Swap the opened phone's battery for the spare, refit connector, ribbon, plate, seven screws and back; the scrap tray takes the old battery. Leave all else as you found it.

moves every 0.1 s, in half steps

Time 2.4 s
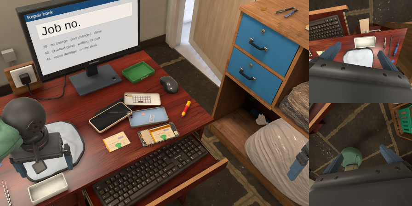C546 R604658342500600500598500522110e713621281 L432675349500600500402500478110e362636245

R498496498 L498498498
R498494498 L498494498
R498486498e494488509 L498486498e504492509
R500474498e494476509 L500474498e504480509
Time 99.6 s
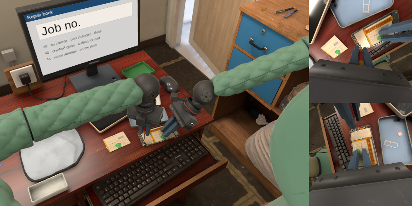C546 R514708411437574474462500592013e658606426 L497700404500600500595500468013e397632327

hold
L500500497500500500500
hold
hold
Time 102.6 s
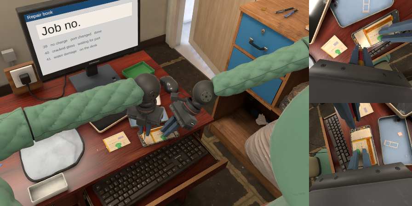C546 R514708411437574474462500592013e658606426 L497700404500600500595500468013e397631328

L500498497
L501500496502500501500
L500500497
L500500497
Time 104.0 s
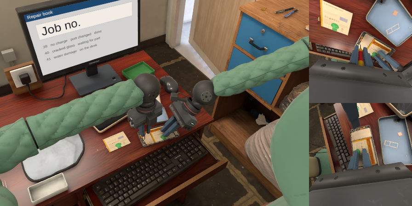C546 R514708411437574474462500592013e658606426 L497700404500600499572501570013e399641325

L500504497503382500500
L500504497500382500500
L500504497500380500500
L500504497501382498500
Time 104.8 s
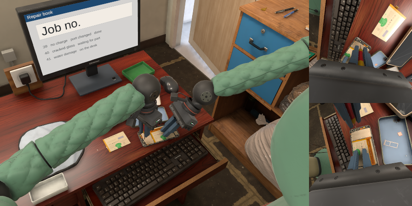C546 R514708411437574475462500593013e658606426 L497700404499600500420499560013e406662318

L500504497501382498500
L501504498501382498500
L501504498498380499500
L501504498500380497500e544562483
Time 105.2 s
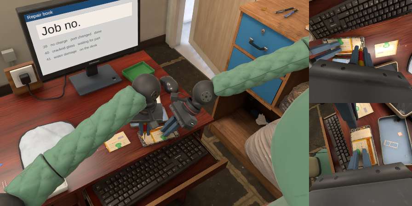C546 R514708411437574475462500593013e658606426 L497700404500600500402500479013e413674315

L501504498501380498500
L501504498501380498500
L501504498501380498500
L501504498501388498500e560560483
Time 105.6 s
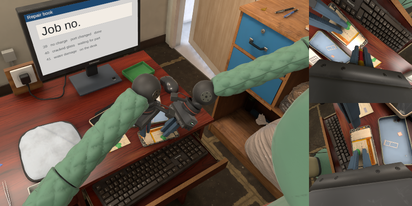C546 R514708411437574475462500593013e658606426 L497700404499600500452500413013e423687311

L500498497501428498500e532528493
L500494497500476497500e493490508
L500494497498528499500e462458517
L498494499500562500500
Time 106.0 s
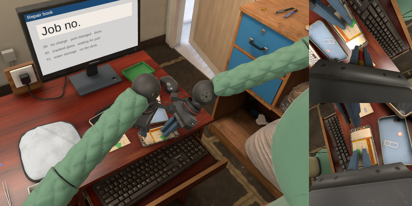C546 R514708411437574474462500592013e658606426 L497700404500600500457500410013e423687311

L498494499500582500500
L500496497500598500500e456444520
L500496497501610498500
L498496499500616497500
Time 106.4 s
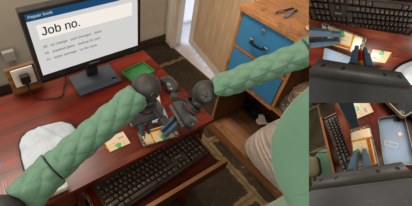C546 R514708411437574474462500592013e658606426 L497699404500600500408500462013e414675314

L500496497498616499500
L500496497500618500500
L497498497500616500500
L498498499500618500500e473440519
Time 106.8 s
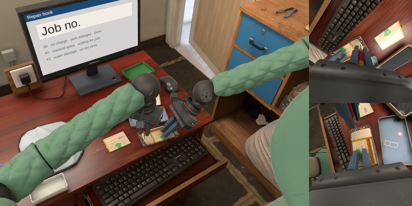C546 R514708411437574474462500592013e658606426 L496699404500600500411500545013e406664318

L500498497500616500500
L498496499501620498500
L498498499501618498500
L498496499500616500500
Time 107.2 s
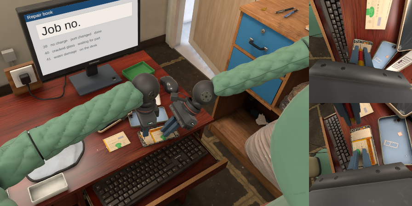C546 R514708411437574474462500592013e658606426 L496700404501600500477500597013e401652321

L500496497500616500500
L501496498500618500500
L500496500501618498500
L498496499501616498500
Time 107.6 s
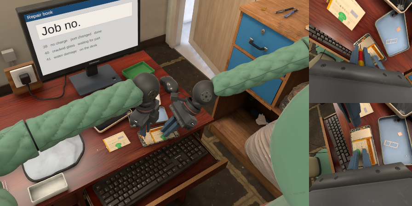C546 R514708411437574474462500592013e658606426 L496699404501600500559500581013e399643324

L498498499503612500500e494458516
L500498497502612501500
L501496498500610500500
L501496498500614500500
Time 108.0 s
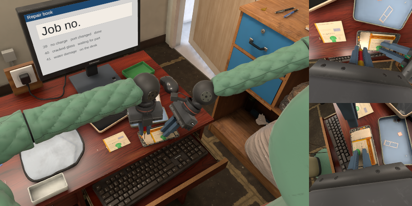C546 R514708411437574474462500592013e658606426 L496699404500600500597500523013e397634327

L500498497501610498500
L500498497500576500500
L500498497500532500500
L500500497
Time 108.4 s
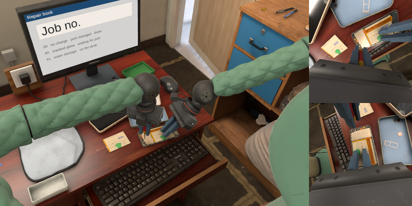C546 R514708411437574474462500592013e658606426 L497700404500600500595500468013e397629328

L500502497
hold
L500500497500500503500
hold
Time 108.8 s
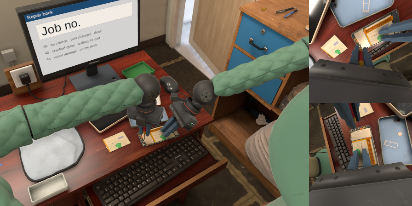C546 R514708411437574474462500592013e658606426 L497700404499600500595501468013e397629328

hold
hold
hold
L498502499501452498500
L498504499501404498500
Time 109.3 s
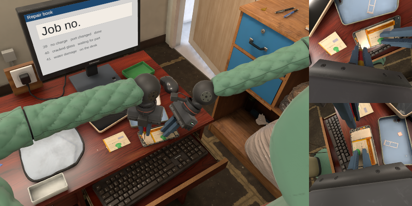C546 R514708411437574474462500592013e658606426 L497700404500600500598500481013e397630328

L498504499500386500500e508542491
L498504499500386500500
L500504497500382500500
L500504497500382500500
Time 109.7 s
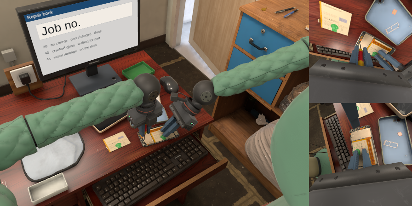C546 R514708411437574474462500592013e658606426 L497700404500600500574500567013e398638325

L500504497501380498500
L500504497501380498500e513548488
L500504497500382500500
L500504497500382500500
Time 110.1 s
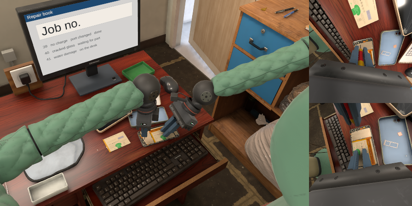C546 R514708411437574474462500592013e658606426 L496700404499600500507500600013e400648323

L500504497500382500500
L500504497500380497500
L500504497501380498500
L500504497501380498500e524556484
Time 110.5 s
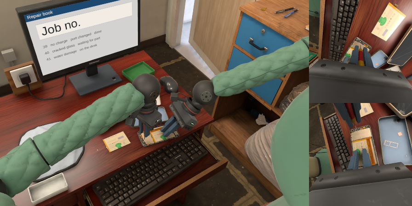C546 R514708411437574474462500593013e658606426 L497700404499600500422499563013e404659319

L500504497500378500500
L500504497498380499500
L500504497501382498500
L500504497501382498500
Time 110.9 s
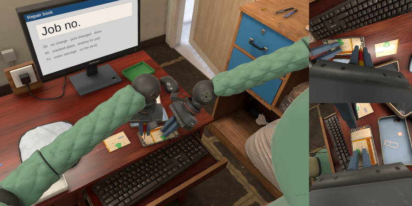C546 R514708411437574474462500593013e658606426 L497700404500600500400500493013e410670316

L501504498500378500500e544564483
L501504498498380499500
L501504498500382500500
L500504497501386498500e554562480
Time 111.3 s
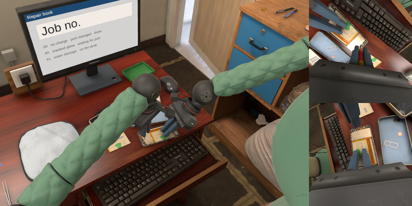C546 R514708411437574474462500593013e658606426 L497700404499600500450499414013e420683312

L500500497501424498500e531532492
L500494497500470497500e499496504
L500492497498524499500e467458517
L498494499500560500500e458444522
